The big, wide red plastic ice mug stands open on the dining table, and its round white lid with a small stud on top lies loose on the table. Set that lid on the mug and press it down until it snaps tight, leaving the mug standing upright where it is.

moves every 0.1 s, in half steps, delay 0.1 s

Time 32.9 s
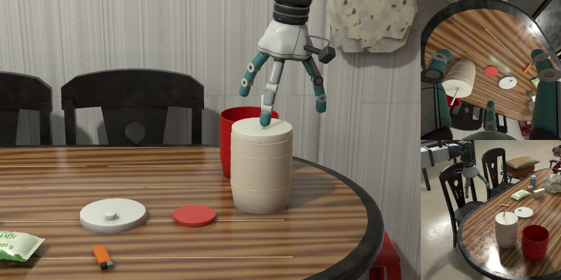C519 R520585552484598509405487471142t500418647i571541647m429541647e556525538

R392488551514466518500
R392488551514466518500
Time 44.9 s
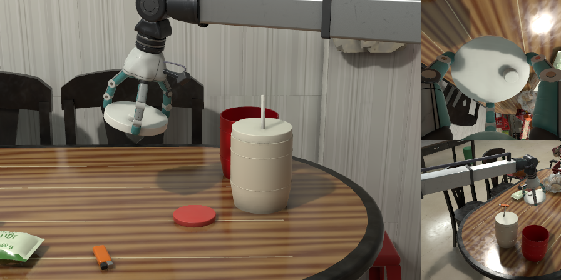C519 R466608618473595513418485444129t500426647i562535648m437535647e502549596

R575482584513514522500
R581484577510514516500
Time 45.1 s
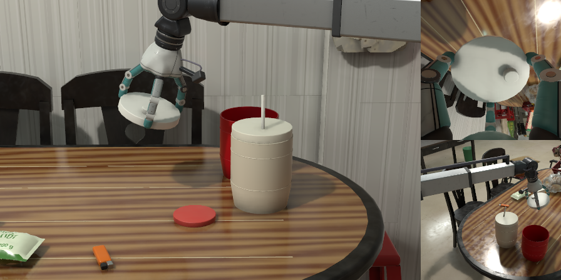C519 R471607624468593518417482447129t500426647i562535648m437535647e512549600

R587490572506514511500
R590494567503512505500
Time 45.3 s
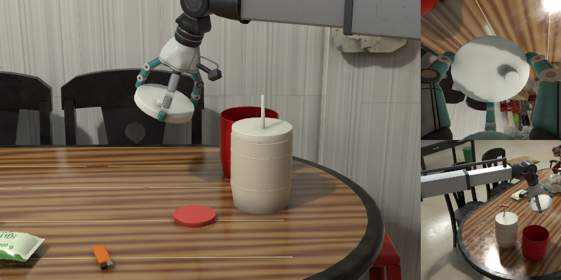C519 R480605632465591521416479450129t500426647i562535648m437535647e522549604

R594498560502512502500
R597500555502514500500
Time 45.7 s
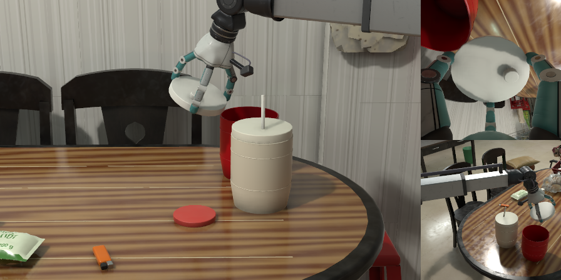C519 R502605644467591526411479459129t500426647i562535647m437535647e539549611

R605500535500512500500
R596500527500512500500
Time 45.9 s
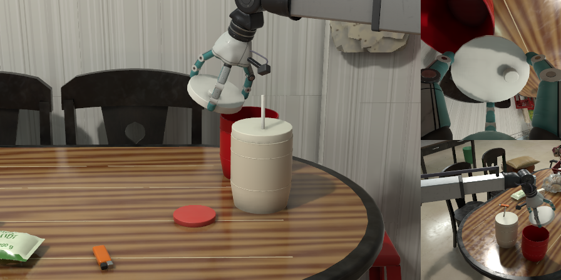C519 R510605647467591526410479461129t500426647i562535647m437535647e549549614

R580500520500510500500
R560500512500506500500
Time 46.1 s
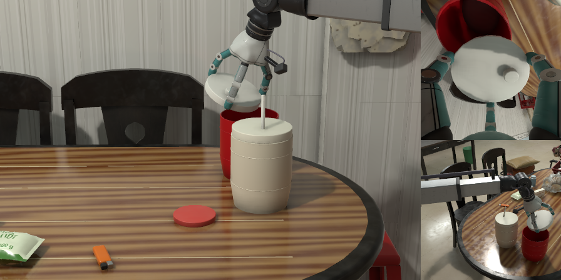C519 R518605649468591528409479465129t500426647i562535647m437535647e556549614

R543500509500504498500
R521500504
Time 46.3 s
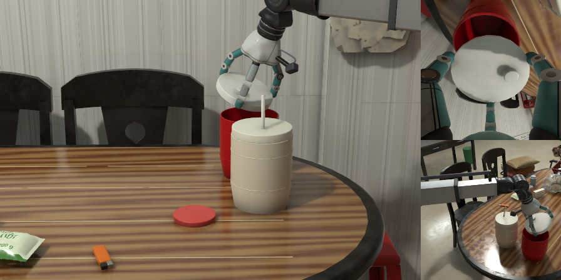C519 R524605650469591528408479466129t500426647i562535647m437535647e560549615

hold
R500500500500502500500
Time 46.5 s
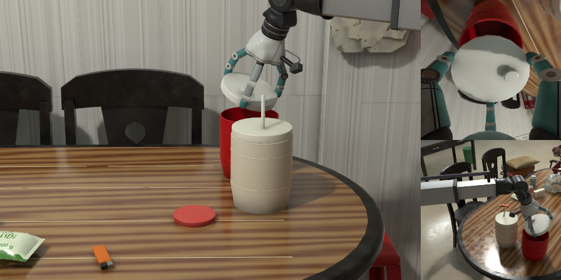C519 R524605650469591528408479466129t500426647i562535647m437535647e561549615

hold
hold
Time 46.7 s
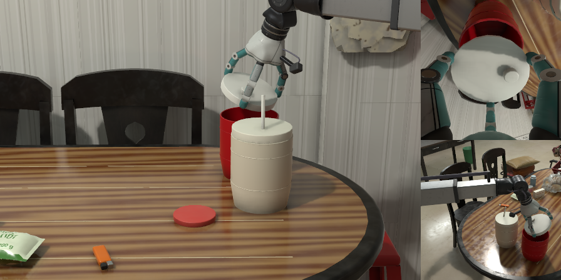C519 R524605650469591528408479467129t500426647i562535647m437535647e561549615

hold
R500508500494500493500
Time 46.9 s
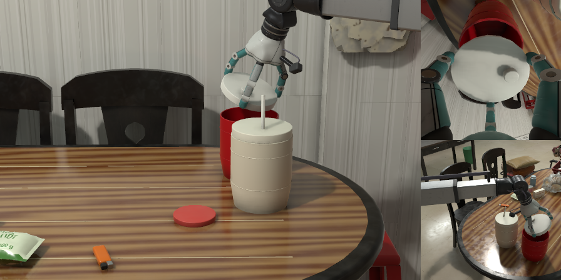C519 R524605650469591528408479467129t500426647i562535647m437535647e561549615

R498516500487500484500
R496522503479498478500
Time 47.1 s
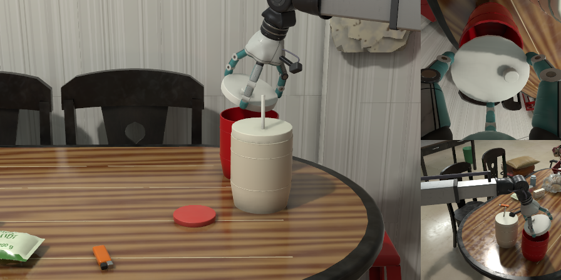C519 R524607650474593524407482468129t500426647i562535647m437535647e558549617

R496522503476498472500
R496518503473500469500
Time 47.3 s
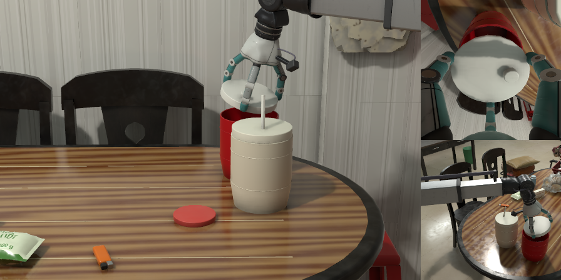C519 R524609650482597516406488469129t500426647i562535647m437535647e553549622

R495512503473500469500t499531502i462476499
R496506503479500476500
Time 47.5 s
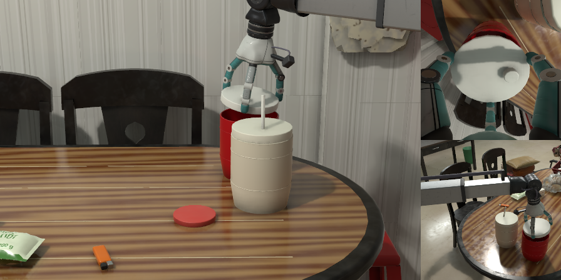C519 R524611650495600505405497470129t500426647i562535647m437535647e546549627

R498502500485500485500
R500500498492500491500
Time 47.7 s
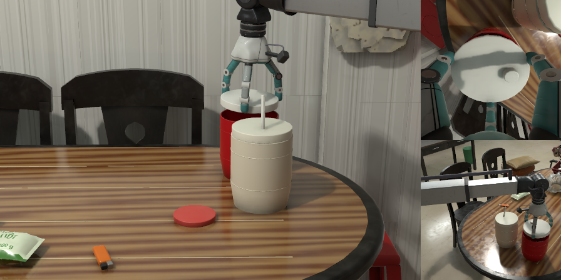C519 R524611650499600501405499470129t500426647i562535647m437535647e542549631

R500500500
hold
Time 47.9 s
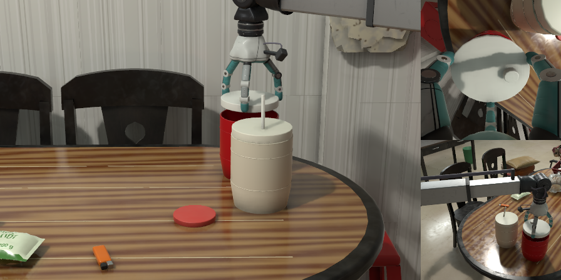C519 R524611650500600500405500470129t500426647i562535647m437535647e541549632

hold
hold
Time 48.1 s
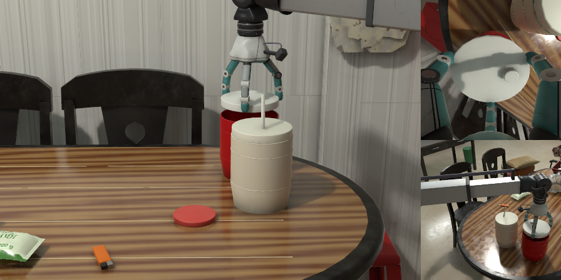C519 R524611650500600500405500470129t500426647i562535647m437535647e541549632

hold
R500502500
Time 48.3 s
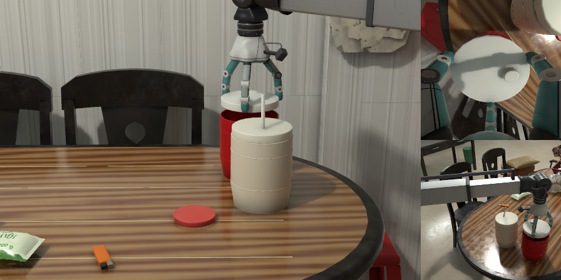C519 R524611650500600500405500470129t500426647i562535647m437535647e541549632

R500504500
R500506500
